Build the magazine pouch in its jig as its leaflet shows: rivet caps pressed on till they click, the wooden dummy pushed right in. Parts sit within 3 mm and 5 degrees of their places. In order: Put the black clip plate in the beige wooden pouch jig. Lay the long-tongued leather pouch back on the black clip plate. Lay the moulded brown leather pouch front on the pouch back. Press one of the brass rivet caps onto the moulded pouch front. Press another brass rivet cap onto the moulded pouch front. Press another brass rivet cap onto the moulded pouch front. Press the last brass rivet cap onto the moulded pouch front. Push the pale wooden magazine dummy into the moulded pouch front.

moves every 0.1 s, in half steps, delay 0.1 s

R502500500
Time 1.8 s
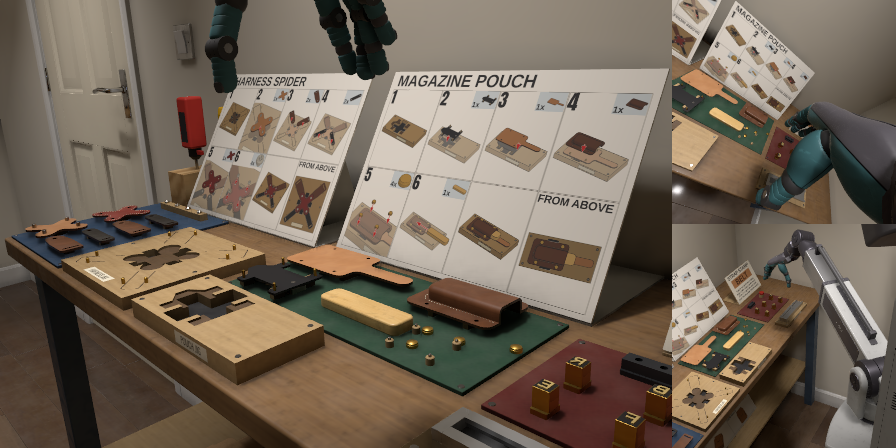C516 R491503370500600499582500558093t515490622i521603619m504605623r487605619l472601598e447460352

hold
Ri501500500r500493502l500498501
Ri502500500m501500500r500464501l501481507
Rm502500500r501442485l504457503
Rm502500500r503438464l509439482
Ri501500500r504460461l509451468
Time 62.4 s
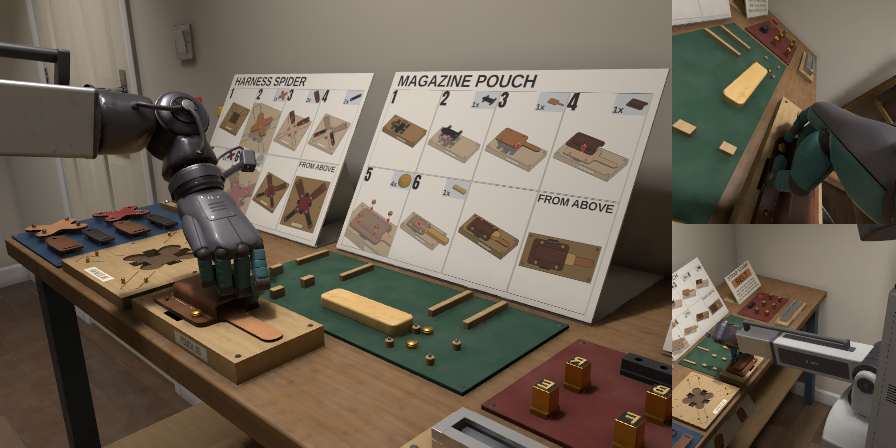C516 R467570420501600500557499418008t518527604i518566604m506534583r492530575l482531566e428517426

R507456498500496500500m500502502l500501502
R519452490500484500500l500501502
R533462484500472500500i500499500
R542478480500464500500m500501501
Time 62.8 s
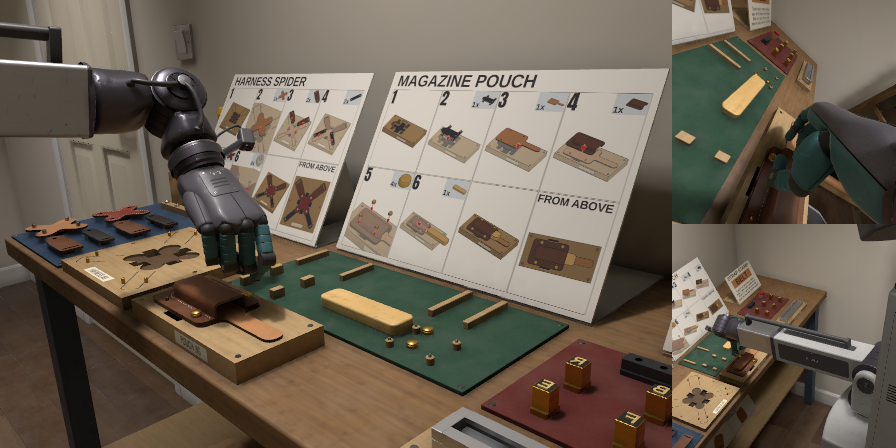C516 R470562419501600500563499423009t518528604i517568605m506536586r491531578l482532569e428511425

R545492478500462498500
R544498480500462498500
R542500480500462498500
R543500478500462500500
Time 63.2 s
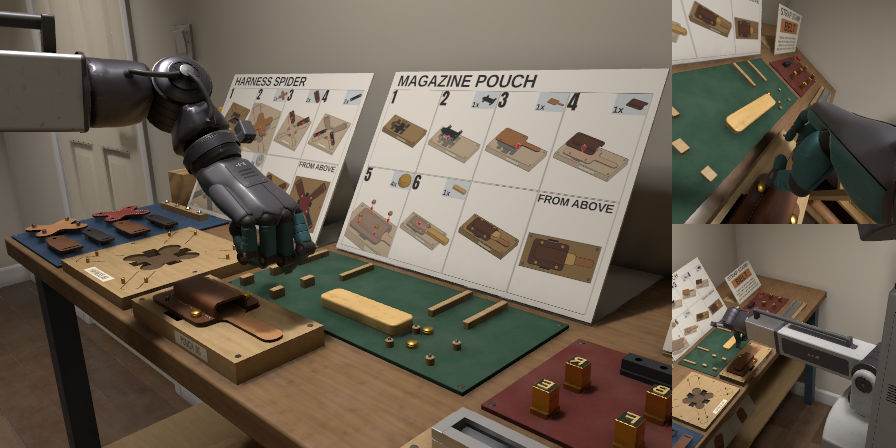C516 R479560415501600500582499443009t518528604i518567605m506537587r491531578l482532570e432508416

R545500478502460500500
R545500478502460499500
R543500478500462498500
R543500478500462498500
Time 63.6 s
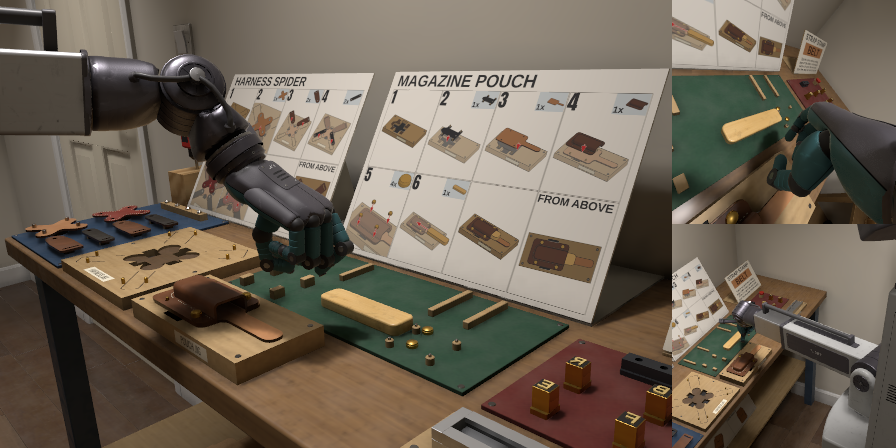C516 R487560410501600500595499469009t518528604i518567605m506537587r491531578l482532570e437508406

R544500480500462498500
R544500480502462499500
R545500478502462499500
R543500478500462498500
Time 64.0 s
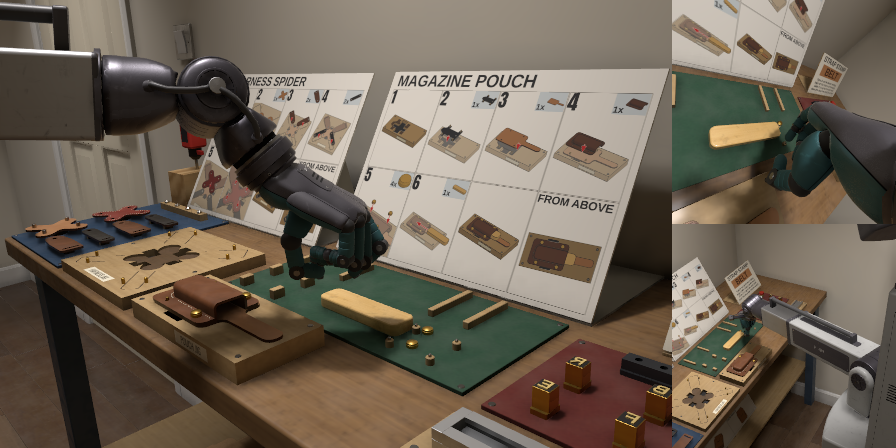C516 R495560406501600500600499493009t518528604i518567605m506537587r491531578l482532570e444508396

R542500480500462500500
R542502480500462500500
R545502478502462500500
R545504478502462500500
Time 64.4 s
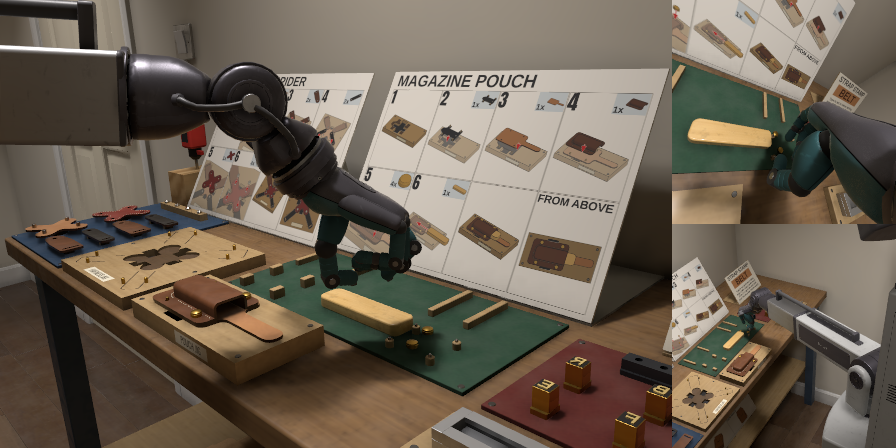C516 R505560401500600500597500524009t518528604i518567605m506537587r491531578l482532570e454508386

R542512480500464498500
R537532483500466498500
R531548485500472500500
R517556492
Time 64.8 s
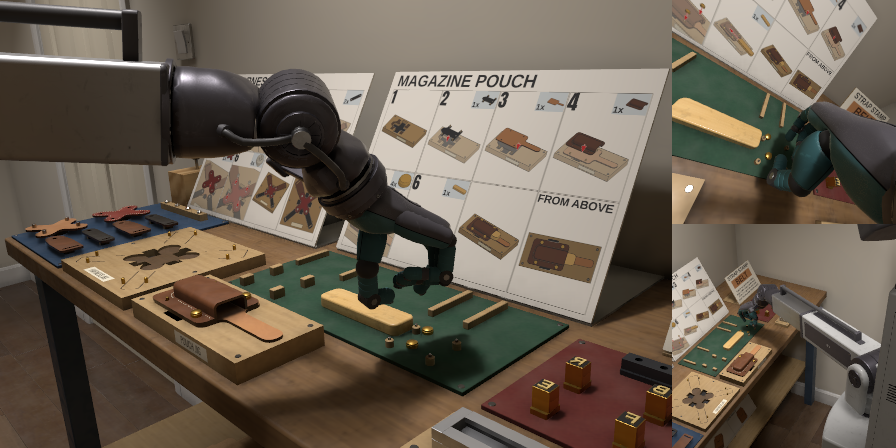C516 R514564397500600500587500548009t518528604i518567605m506537587r491531578l482532570e465511377

R505550497500496500500
R500530502
hold
R500500500
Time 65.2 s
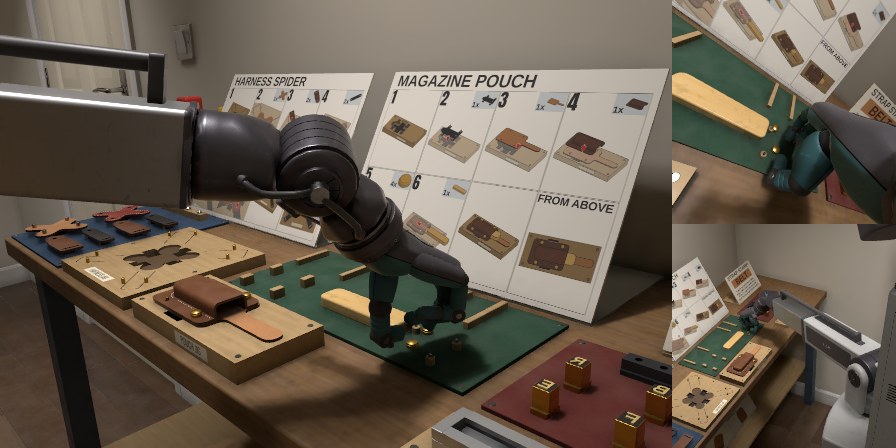C516 R515573396500600500585500552009t518528604i518567605m506537587r491531578l482532570e469519374

hold
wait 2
R501510504t500503500i501496500
R500518508t500505500i501495500
R500522508i501495499
